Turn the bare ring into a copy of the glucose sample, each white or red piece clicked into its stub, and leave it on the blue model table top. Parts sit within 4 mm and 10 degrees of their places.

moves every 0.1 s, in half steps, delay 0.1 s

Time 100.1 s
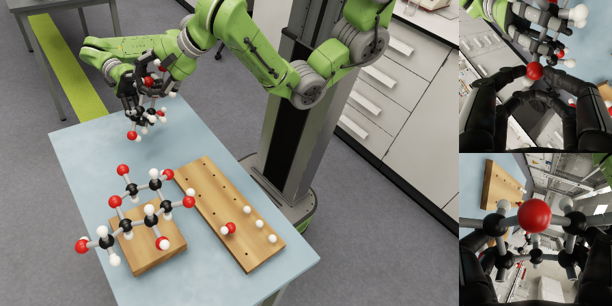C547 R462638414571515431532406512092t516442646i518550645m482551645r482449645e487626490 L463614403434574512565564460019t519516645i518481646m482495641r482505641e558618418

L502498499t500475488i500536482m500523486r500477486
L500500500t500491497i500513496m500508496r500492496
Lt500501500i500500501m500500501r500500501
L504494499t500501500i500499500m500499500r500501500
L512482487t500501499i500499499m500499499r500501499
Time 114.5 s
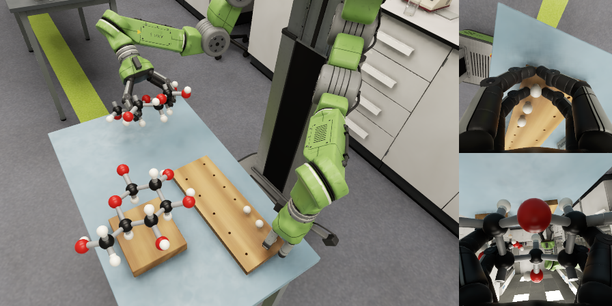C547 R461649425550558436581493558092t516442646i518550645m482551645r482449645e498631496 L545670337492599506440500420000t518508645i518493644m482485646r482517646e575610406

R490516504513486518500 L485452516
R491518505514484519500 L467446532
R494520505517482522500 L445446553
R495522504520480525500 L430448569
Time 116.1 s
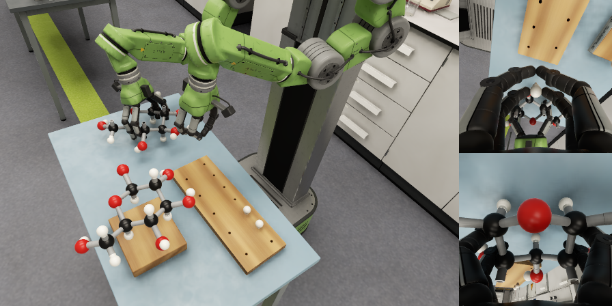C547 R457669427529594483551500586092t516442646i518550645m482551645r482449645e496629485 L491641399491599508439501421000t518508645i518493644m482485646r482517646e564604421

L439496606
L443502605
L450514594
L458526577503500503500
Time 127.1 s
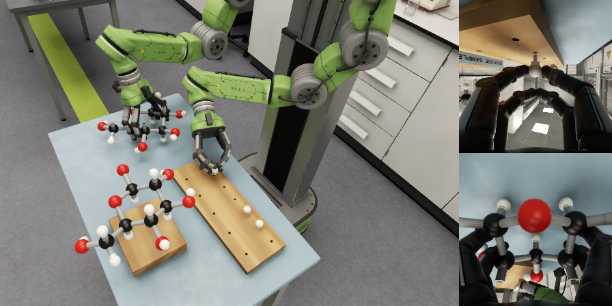C547 R457669427529594483551500586092t516442646i518550645m482551645r482449645e496628486 L506665387524543413596499527015t518514647i518484647m482495643r482507644e567627431

Ri498452492m498451492r498547493 L501506502
Ri498452492m498452492r498547493 L501508502
Ri498452492m498452492r498547493 L501508502
Ri498452492m498452492r498547493 L501506502
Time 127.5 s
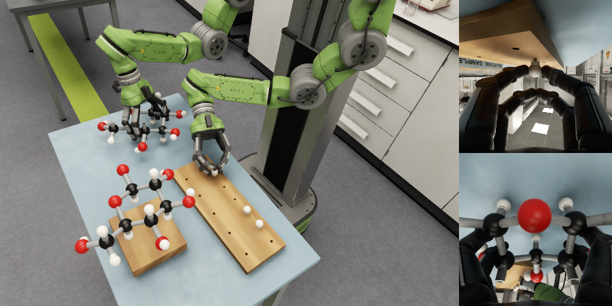C547 R457669427529594483551500586092t516442646i518550645m482551645r482449645e496628486 L506667387525543413596499527015t518514647i518484647m482495643r482507644e566628431

Ri498452492m498452492r498547493 L501504502
Ri498452492m498452492r498547493
Ri498452492m498452492r498547493
Ri498452492m498452492r498547493
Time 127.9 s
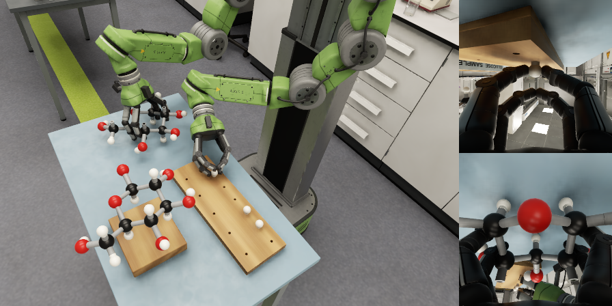C547 R457669427529594483551500586092t516442646i518550645m482551645r482449645e496628486 L506667387524543413596499527015t518514647i518484647m482495643r482507644e566628431

Ri498452492m498452492r498547493 L501500502499500498500t500492497i500512495m500504498r500496498
Ri498452492m498452492r498547493 Lt500497499i500504499m500501500r500499500
Ri498452492m498452492r498547493 Lt500501500i500499500m500499500r500501500
Ri498452492m498452492r498547493 Lt500501500i500499500r500501500
Ri498452492m498452492r498547493 Lt500502500i500498500m500498500r500502500
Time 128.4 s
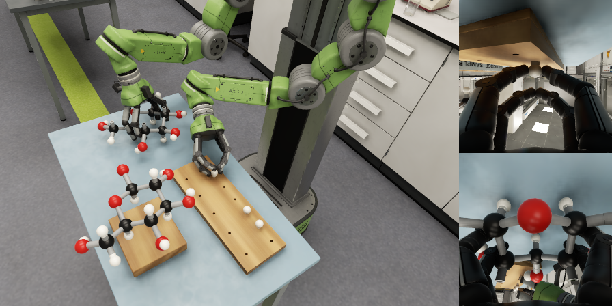C547 R457669427529594483551500586092t516442646i518550645m482551645r482449645e496628486 L506667387525542413596499527016t518515647i518483647m482494644r482508644e566628431

Ri498452492m498452492r498547493 Lt500502500i500498500m500497500r500503500
Ri498452492m498452492r498547493 Lt500505500i500495500m500492501r500507501
Ri498452492m498452492r498547493 L502498499i500497500m500490502r500508502
Ri498452492m498452492r498547493 Li500499499m500490502r500508501
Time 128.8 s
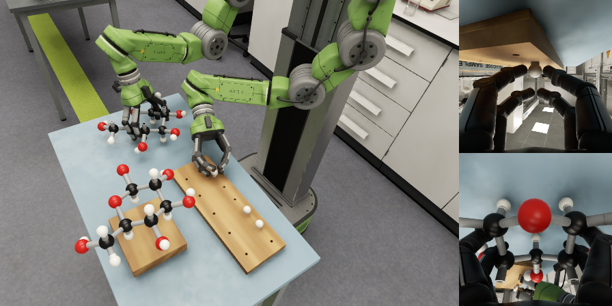C547 R457669427529594483551500586092t516442646i518550645m482551645r482449645e496628486 L506668387525542413596499527022t518518647i518480647m482491644r482511644e566628431

Ri498452492m498452492r498547493 Lm500493502r500506502
Ri498452492m498452492r498547493
Ri498452492m498452492r498547493 Lt500499500r500502501
Ri498452492m498452492r498547493 Lm500499500
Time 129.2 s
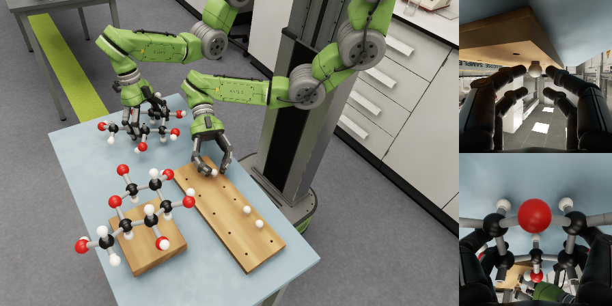C547 R457669427529594483551500586092t516442646i518550645m482551645r482449645e496628486 L506667387525542413596499527025t518520647i518479646m482480646r482520647e566628431

Ri498452492m498452492r498547493 Lm500499500
Ri498452492m498452492r498547493
Ri498452492m498452492r498547493 L501496502t500502499i500498500m500497500r500502499
Ri498452492m498452492r498547493 L499482508502506499500t500507499i500493500m500493500r500507499
Ri498452492m498452492r498547493 L500466516505514493500t500507500m500493500r500507500
Ri498452492m498451492r498547493 L507454517511530485500
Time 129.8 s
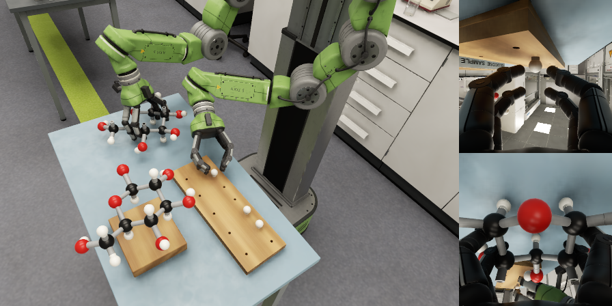C547 R457669427529594483551500586092t516442646i518550645m482551645r482449645e496628486 L506665388522543412597497523033t518524646i518476646m482476646r482524646e567627431

Ri498452492m498452492r498547493 L514448517516546478500
Ri498452492m498452492r498547493 L523450514519560470500
Ri498452492m498452492r498547493 L530454511521568466500
Ri498452492m498452492r498547493 L533458508522570465500
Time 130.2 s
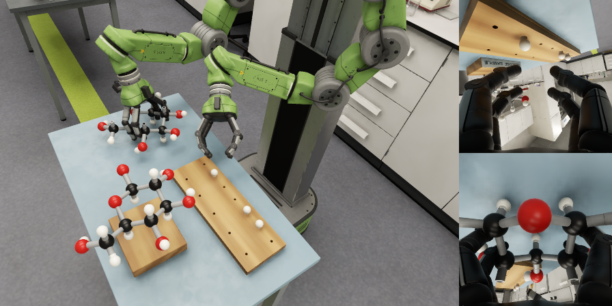C547 R457669427529594483551500586092t516442646i518550645m482551645r482449645e496628486 L509654392498553415596478484039t518527647i518472646m482473646r482527647e582626429

Ri498452492m498452492r498547493 L533462508522572465500
Ri498452492m498452492r498547493 L535470507522572465500
Ri498452492m498452492r498547493 L536476505522572465500
Ri498452492m498452492r498547493 L534486497522572465500
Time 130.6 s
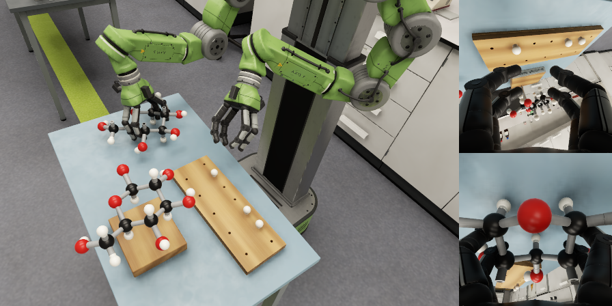C547 R457669427529594483551500586092t516442646i518550645m482551645r482449645e496628486 L516647394471574439558463427039t518527647i518472646m482472646r482527647e609619427

Ri498452492m498452492r498547493 L528500489524572463500e523494565
Ri498452492m498452492r498547493 L507518483525572465500e467512566
Ri498452492m498452492r498547493 L487532479524572466500e424514537
Ri498452492m498452492r498547493e500498500 L475538477524572466500e401504499
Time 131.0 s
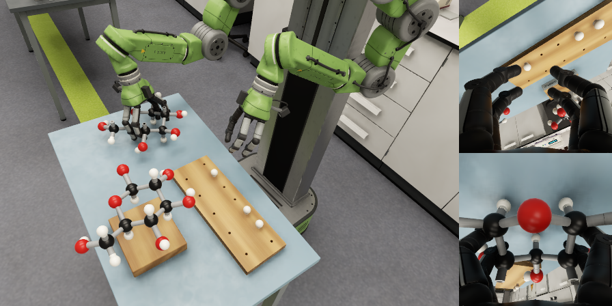C547 R457669427529594483551500586092t516442646i518550645m482551645r482449645e496628486 L518651391469591472502472404039t518527647i518472646m482472646r482527647e604620438

Ri498452492m498452492r498547493 L470542475524572466500
Ri498452492m498452492r498547493 L470540475521566469500
Ri498452492m498452492r498547493 L473538478516556473500
Ri498452492m498452492r498547493 L478534484511542479500
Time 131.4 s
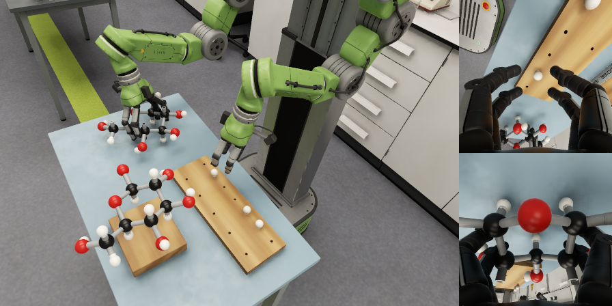C547 R457669427529594483551500586092t516442646i518550645m482551645r482449645e496628486 L513659387483598498456491411039t518527647i518472646m482472646r482527647e587619432

Ri498452492m498452492r498547493 L484530490509528486500
Ri498452492m498451492r498547493 L492518497505514493500
Ri498452492m498452492r498547493 L499506498
Ri498452492m498452492r498547493
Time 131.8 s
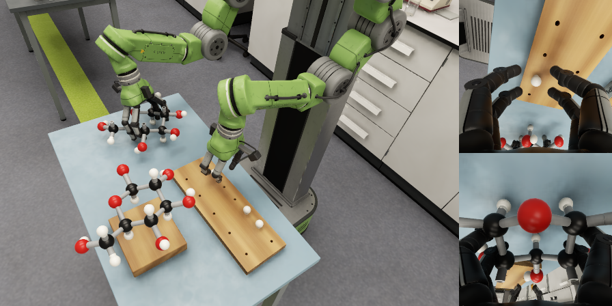C547 R457669427529594483551500586092t516442646i518550645m482551645r482449645e496628486 L510665385492599507440501420039t518527647i518472646m482472646r482527647e577617425

Ri498452492m498452492r498547493
Ri498452492m498452492r498547493 L501504502t500497500i500502500m500502500r500497500
Ri498452492m498452492r498547493 L501524502498500501500t500491500i500508500m500508500r500492500
Ri498452492m498452492r498547493 L500540500t500487500i500511500m500512500r500488500
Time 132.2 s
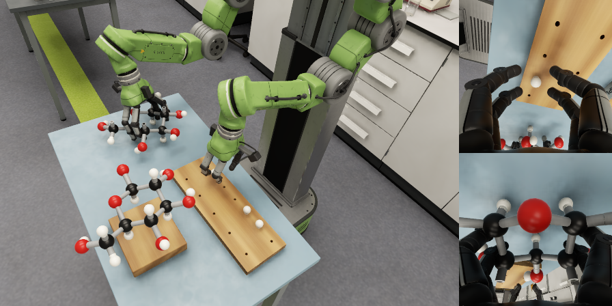C547 R457669427529594483551500586092t516442646i518550645m482551645r482449645e496628486 L510666385492599506440500420037t518526647i518473646m482473646r482526647e577618425

Ri498452492m498452492r498547493 L500530500t500487500i500511500m500512500r500488500
Ri498452492m498452492r498547493 L500512500t500494500i500511500m500510500r500493500
Ri498452492m498452492r498547493 Lt500496500i500505500m500505500r500495500
Ri498452492m498452492r498547493 Li500505500m500500499r500500499
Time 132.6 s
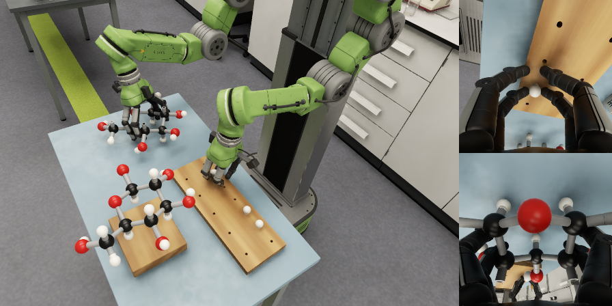C547 R457669427529594483551500586092t516442646i518550645m482551645r482449645e496628486 L509671385491599506440500420011t518513647i518486646m482484647r482516647e577620425

Ri498452492m498452492r498547493 Lt500496499i500502499m500506498r500494498
Ri498452492m498452492r498547493 Lt500494497i500506497m500511496r500490496
Ri498452492m498452492r498547493
Ri498452492m498452492r498547493
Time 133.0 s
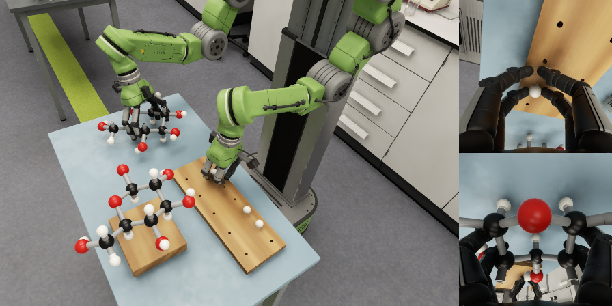C547 R457669427529594483551500586092t516442646i518550645m482551645r482449645e496628486 L509672385491599506440500420001t518508645i518491645m482484647r482516647e577620425

Ri498452492m498452492r498547493 Lr500490497
Ri498452492m498452492r498547493 L503496500
Rt503536499i498452492m498452492r498547493 L503490500
Ri498452492m498452492r498547493 L503478503
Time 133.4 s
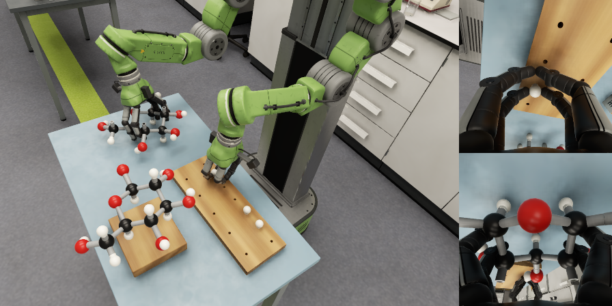C547 R457669427529594483551500586092t516442646i518550645m482551645r482449645e496628486 L510671385491599506440500420000t518507644i518492644m482484647r482516647e577620425

Ri498452492m498452492r498547493 L502468506
Ri498452492m498452492r498547493 L495454518
Ri498452492m498452492r498547493 L484444533
Ri498452492m498452492r498548493 L458446550
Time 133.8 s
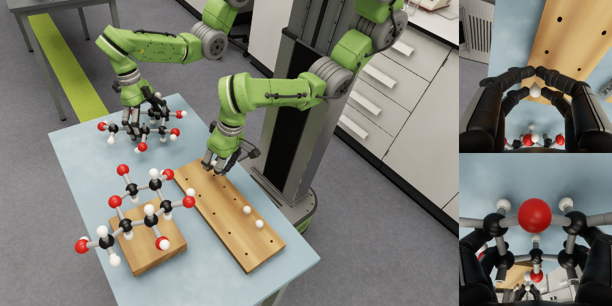C547 R457669427529594483551500586092t517442646i518550645m482551645r482449645e496628486 L509663388491599506440499420000t518507644i518492644m482484647r482516647e577618425

Ri498452492m498452492r498548493 L434452561
Ri498452492m498452492r498548493 L420456570500502500500
Ri498452492m498452492r498547493 L420458575
Ri498452492m498451492r498547493 L424456580
